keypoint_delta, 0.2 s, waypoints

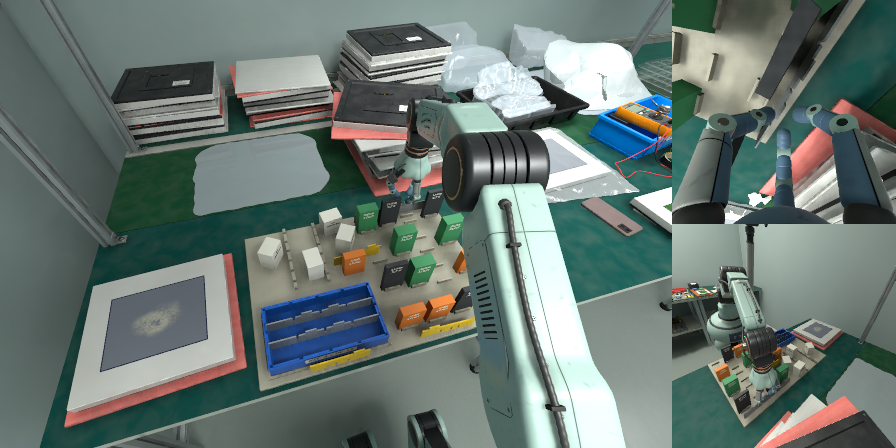R 200 608 639, -1 100 0, -28 0 96, 24, tips 0 -20 146, 17 10 146, -17 10 146. Base. Camera 1437, 0 75 66, 100 0 0

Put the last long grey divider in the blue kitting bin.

R500500500499500504501500496t500502500i497498499m503498499 B500500500
